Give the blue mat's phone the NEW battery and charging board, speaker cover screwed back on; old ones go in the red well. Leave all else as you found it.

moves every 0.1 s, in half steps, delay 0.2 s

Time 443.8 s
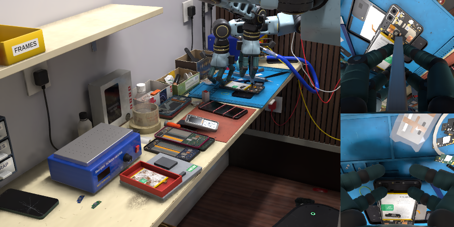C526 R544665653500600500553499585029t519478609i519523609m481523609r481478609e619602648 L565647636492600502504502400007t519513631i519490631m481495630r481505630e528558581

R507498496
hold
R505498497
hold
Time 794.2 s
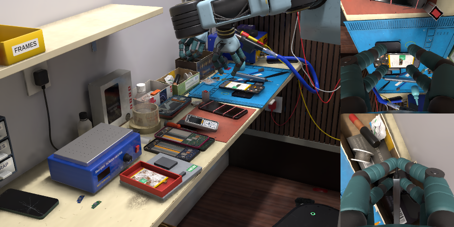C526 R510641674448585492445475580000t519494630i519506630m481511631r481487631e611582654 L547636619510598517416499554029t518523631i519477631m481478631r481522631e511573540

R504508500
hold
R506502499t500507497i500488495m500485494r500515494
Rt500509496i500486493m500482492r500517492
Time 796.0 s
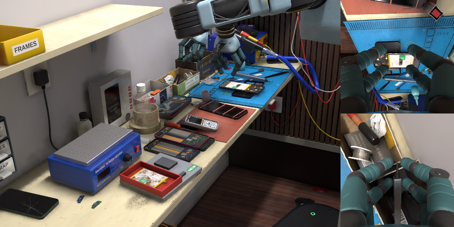C526 R510643675449585492445475580010t519487631i519513631m481514631r481485631e610582653 L547637619510598517416499554029t518523631i519477631m481478631r481522631e511573540

hold
Rt500498500i500503500m500502500r500498500
hold
hold
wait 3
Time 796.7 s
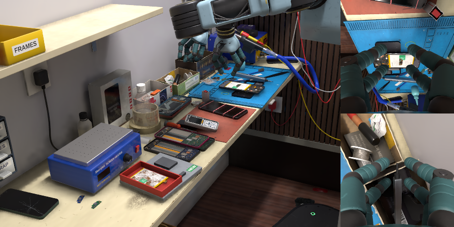C526 R510643675449585492445475580021t519481631i519519631m481519631r481481632e610582653 L547636619510598517416499554029t518523631i519477631m481478631r481522631e511573540

R504496500
R504492500
R504486500
R505482497
R505476497
R509472495
R511468495e515494521
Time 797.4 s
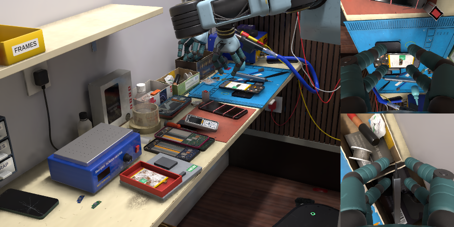C526 R510641675448585492445475580021t519481631i519519631m481519631r481481632e611582654 L547636619510598517416499554029t518523631i519477631m481478631r481522631e511573540

R516466492
R518470491
R517476490
R514484492
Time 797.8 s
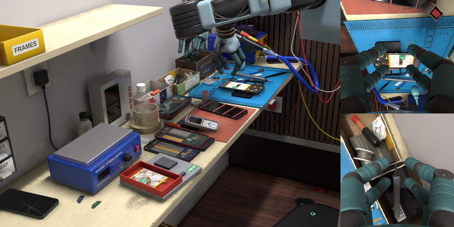C526 R511637674448585492445474580021t519481631i519519631m481519631r481481632e614582658 L547636619510598517416499554029t518523631i519477631m481478631r481522631e511572540

hold
hold
hold
hold
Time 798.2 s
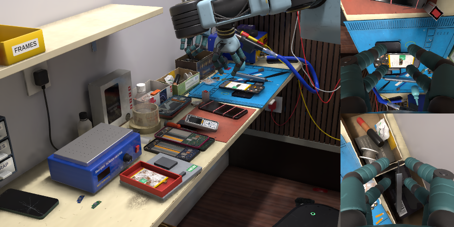C526 R513634673448585492445475580021t519481631i519519631m481519631r481481632e617583661 L547636619510598517416499554029t518523631i519477631m481478631r481522631e511572540

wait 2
R503498498 Lt500506502i500494502m500493502r500506502
Lt500520504i500480504m500479504r500520504
Lt500531502i500466502m500466502r500534502
Lt500535498i500464499m500464499r500537499
Lt500525497i500474497m500474497r500527497
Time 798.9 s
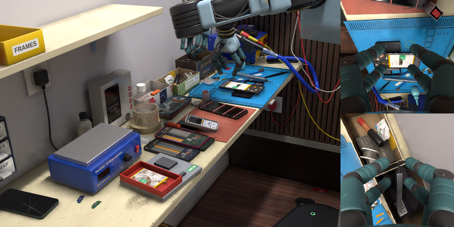C526 R513634673449585492445475580021t519481631i519519631m481519631r481481632e617583661 L547636619510598517416499554043t518530633i519471633m481471633r481529633e511572540

Lt500513497m500486497
Li500494498m500494498
hold
R504498500500498500500 Lt500495499i500504499m500504499r500496499
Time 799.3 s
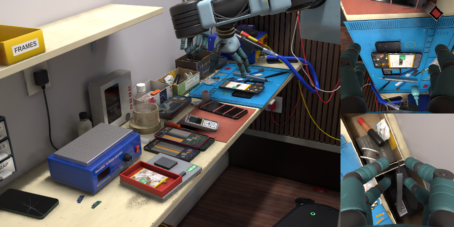C526 R513634673449585492445475580021t519481631i519519631m481519631r481481632e617583661 L547636619510598517416499554112t518565632i519437632m481436632r481564632e511572540

R513500499502494496500 Lt500495500
R528500499508490490500 Lt500490500i500510500m500510500r500490500
R551502499516480483500 Lt500488500i500512500m500511500r500489500
R572502499523470477500 Lt500488500i500512500m500511500r500488500
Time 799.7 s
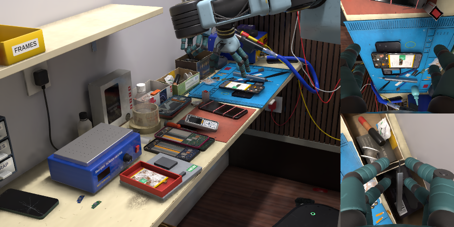C526 R514634673450586491444475579021t519481631i519519631m481519631r481481632e617583661 L547636619510598517416499554106t518561631i519439631m481439631r481562631e511572540

R587504496529464471500 L504500502t500489499i500511500m500511500r500489500
R594504497533460466500 L506502506t500488491i500511494m500511496r500489496
R598506496533456466500 L510506517t500488487i500512488m500511490r500489490
R598506496531454467500 L517512527t500488486i500517482m500515484r500485484
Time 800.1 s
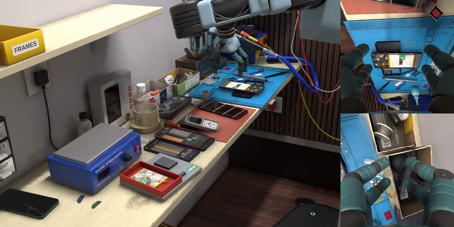C526 R525634673462592497429473565021t519481631i519519631m481519631r481481632e622584665 L547637619510598517416499554077t518546630i519453631m481452631r481548631e511572540

R595504498527450472500 L523518542t500493495i500508495m500510494r500490494
R591500503522446475500 L529522552i500506499m500507498r500493498
R585498505518442480500e548484532 L531526558t500495495i500504494m500507491r500493491e519514566
R583496506516438481500 L530526561t500492491i500507490m500507489r500493489
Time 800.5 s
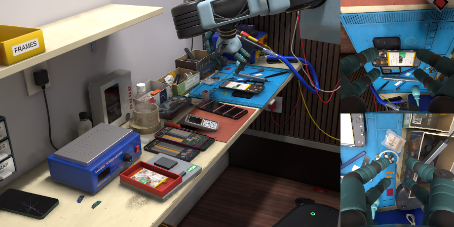C526 R541635673477597506411477539022t519481631i519519631m481519631r481481632e629583670 L550639624510598517416499554048t518532617i519468619m481467620r481533620e512574545

R583496506516438483500 L530526561t500493492i500506491m500506490r500494490
R585496505514438484500 L530526561t500493496i500507495m500507495r500493495
R585498505514438484500 L531526563t500497499i500509498m500509498r500491498
R583498506513438483500 L531526563t500495500i500510499m500510499r500490499
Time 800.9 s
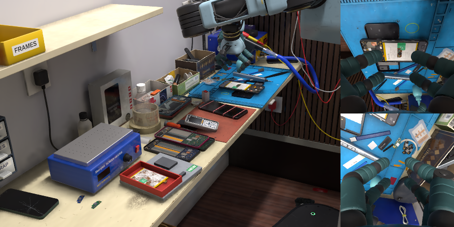C526 R555635674484598510401484504022t519481631i519519631m481519631r481481632e638581676 L554644635510598516416500554033t518524610i519474611m481474611r481526610e515576556

R580498508513440483500 L530528561t500495500i500506499m500506499r500494499
R574498506514444484500 L529530555t500495500i500504500m500504500r500496500
R560496503512454488500 L523534545503498501500t500499499i500502499m500502499r500498499
R545496501508466490500 L517538532t500497498i500506497m500506497r500494497
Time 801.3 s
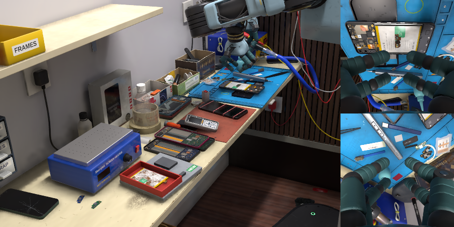C526 R568635675489599513405493469022t519481631i519519631m481519631r481481632e649579680 L559648645510598516416500554018t518518609i519483609m481484609r481516609e521579566

R526496501503480493500 L510542517t500498499i500502499m500502499r500498499
L504542507t500496498i500505497m500505497r500495497
L500536500t500500502i500498502m500498502r500502502
L501528497t500500502
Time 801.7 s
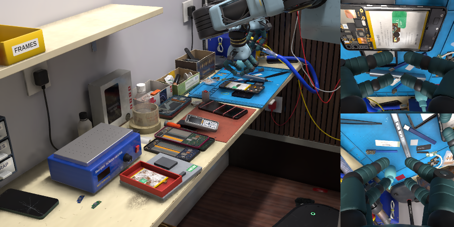C526 R575634676490598515412499452022t519481631i519519631m481519631r481481632e655577681 L562655651510598517415500553011t518515608i519487608m481487607r481513607e527583572

Li500497502
L501506497m500498501r500502501
hold
R501500497
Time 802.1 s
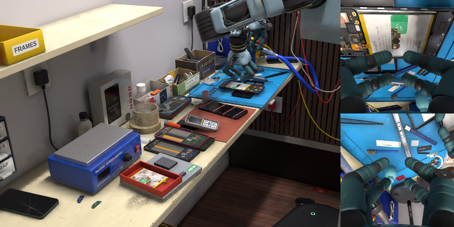C526 R575634676491598515413499451022t519481631i519519631m481519631r481481632e656577681 L562659651510598517415499553013t518515609i519486609m481486609r481514609e528585573

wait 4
R498498497
L498500497
hold
hold
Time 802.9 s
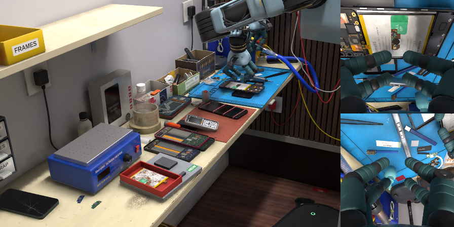C526 R575635676491598515413499451022t519481631i519519631m481519631r481481632e655577681 L562660651510598517415499553013t518515609i519485609m481485609r481515609e528585573

L501498497
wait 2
L501500497
L502504496
L504508495
L504510495500502500500
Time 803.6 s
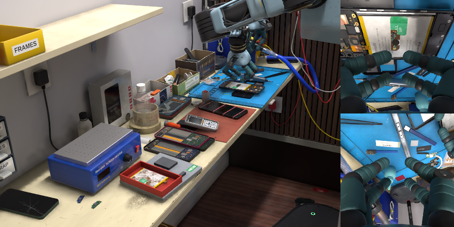C526 R575634676491598515413499451022t519481631i519519631m481519631r481481632e655577681 L562660651510598518415499553013t518515609i519485609m481485609r481515609e528585572

L503512493
L503512493
L501512495
L501510497
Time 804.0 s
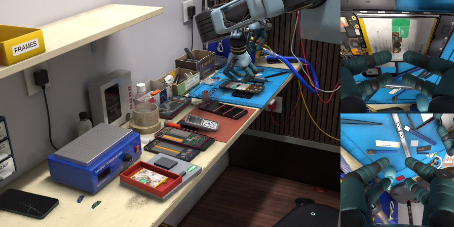C526 R575634676491598515413499451022t519481631i519519631m481519631r481481632e655577681 L562661650510598517416499554013t518515609i519485609m481485609r481515609e529586572

L501508497
hold
L501504497
Lt500501500
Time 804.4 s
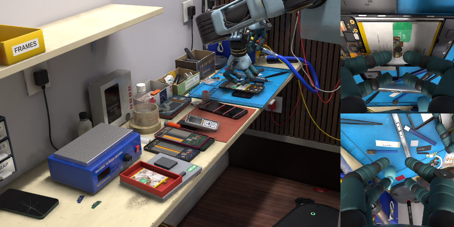C526 R575634676491598515413499451022t519481631i519519631m481519631r481481632e655577681 L563663650510598517416499554013t518515609i519485609m481485609r481515609e529587572

hold
Li500499501
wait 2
Lt500496501i500504501m500505500r500495500
hold
Lt500495501i500504501m500505500r500495500
Lt500495500i500504501m500505500r500495500
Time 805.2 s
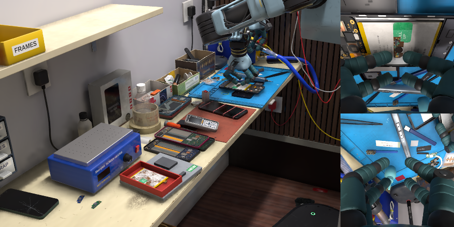C526 R575634676491598515413499451022t519481631i519519631m481519631r481481632e655577681 L563663650510598517416499554010t518513609i519487608m481487609r481513609e529587572

Lt500495500i500504501m500505500r500495500
Lt500495500i500504501m500505500r500495500
Lt500499499i500502499m500501499r500499499
Lt500497497i500504497m500502497r500498497
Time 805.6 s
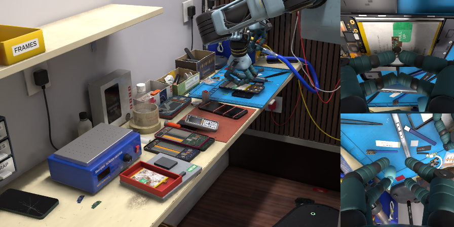C526 R575634676491598515413499451022t519481631i519519631m481519631r481481632e655577681 L563663650510598517416499554002t518509610i519490609m481493609r481507609e529587572

hold
L499502498
L499500498t500498498
L499496498
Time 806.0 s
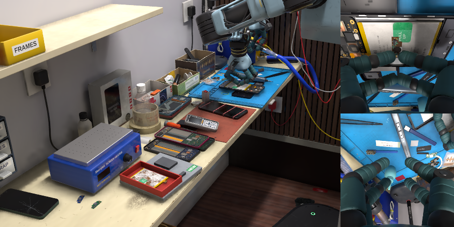C526 R575634676491598515413499451022t519481631i519519631m481519631r481481632e655577681 L563663650510598517416499554002t518509609i519490609m481494608r481506608e529587572

L501492497
L501486497
L501482497t500499499i500503498m500501499r500500499
L502474499m500500499
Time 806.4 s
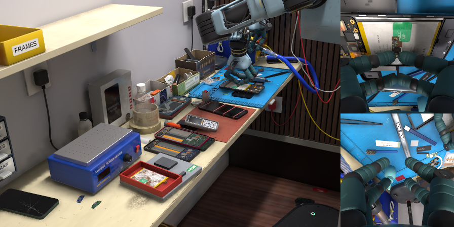C526 R575635676491598515413499451022t519481631i519519631m481519631r481481632e655577681 L563663650510598517416499554002t518509609i519490609m481494608r481506608e529587572

L502468499
L502464499r500499500
L502462496i500502498
L501468497
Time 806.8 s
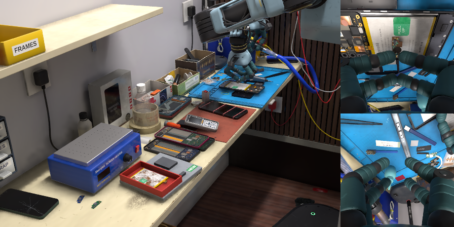C526 R575634676491598515413499451022t519481631i519519631m481519631r481481632e655577681 L563658650510598517416499554002t518509609i519490609m481493608r481507608e528585572

L501476497
L499486498
hold
hold
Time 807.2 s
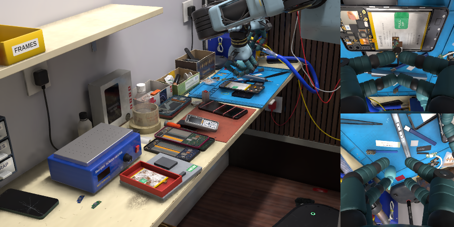C526 R575634676491598515413499451022t519481631i519519631m481519631r481481632e655577681 L563654650510598517416499554002t518509609i519490608m481493608r481507608e527583572

hold
L492496484
L482494466
L465488442
L450482418e448480426
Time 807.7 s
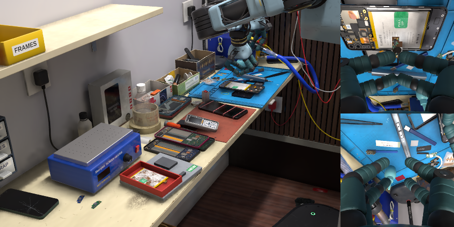C526 R575634676491598515413499451022t519481631i519519631m481519631r481481632e655577681 L563653649510598517416499554002t518509609i519490608m481493608r481507608e526583571

L440478401
L432476392
L429476387i500503498r500499499
L426474386t500498499m500502499
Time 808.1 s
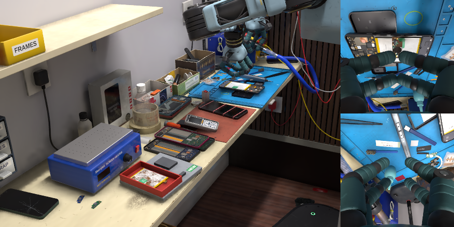C526 R575635676491598515413499451022t519481631i519519631m481519631r481481632e655577681 L555651638510598518416498554002t518509609i519490608m481493608r481507608e518580560

L428472385i500504498r500498499
L430472386r500498499
R502500499 L430474386497502499500m500502499
L432478384t500497499
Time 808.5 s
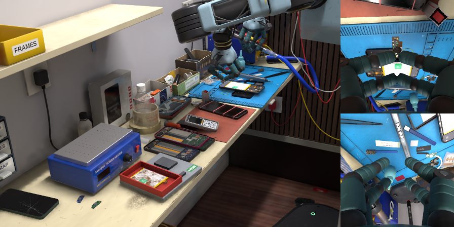C526 R575634676491598515413499451022t519481631i519519631m481519631r481481632e655577681 L543646620510598518416498554002t518509609i519491608m481493607r481507608e511575540

L431484383497504499500
L434490381497506499500
L434492381
L433494379498506501500
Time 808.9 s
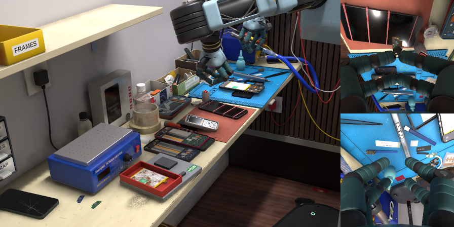C526 R575635676491598515413499451022t519481631i519519631m481519631r481481632e655577681 L532643601510598518416499555002t518509609i519491609m481493607r481506608e511570518

L433496379500506500500
L433498379500508500500
L434498381
L434498381498506501500
